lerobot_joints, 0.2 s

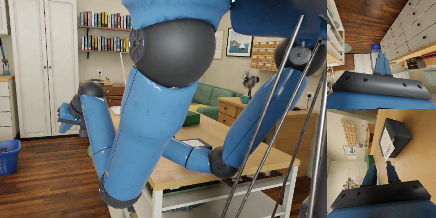R joints -21 20 83 -73 -101 -28, 571 -255 951, 21 -92 -33, -38 23 -90, 30. L joints -11 26 103 -17 -83 -6, 694 158 1029, 73 15 -67, 8 95 30, 0. Torso joints 655. Base. Camera -173 451 1309, 73 -65 -22, -65 -75 5
{"right_j1.pos": -20.5, "right_j2.pos": 19.8, "right_j3.pos": 82.9, "right_j4.pos": -72.8, "right_j5.pos": -101.4, "right_j6.pos": -28.2, "right_grip.pos": 32, "left_j1.pos": -11.4, "left_j2.pos": 25.7, "left_j3.pos": 103.1, "left_j4.pos": -17.2, "left_j5.pos": -83.5, "left_j6.pos": -6.0, "left_grip.pos": 0, "t1.pos": 655.1, "forward.pos": 0.0, "left.pos": 0.0, "turn_left.pos": 0.0}

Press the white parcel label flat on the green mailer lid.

{"right_j1.pos": -20.6, "right_j2.pos": 19.8, "right_j3.pos": 82.8, "right_j4.pos": -72.9, "right_j5.pos": -101.5, "right_j6.pos": -28.1, "right_grip.pos": 32, "left_j1.pos": -11.5, "left_j2.pos": 25.7, "left_j3.pos": 103.2, "left_j4.pos": -17.2, "left_j5.pos": -83.6, "left_j6.pos": -6.0, "left_grip.pos": 0, "t1.pos": 655.1, "forward.pos": 0.0, "left.pos": -0.1, "turn_left.pos": 0.0}
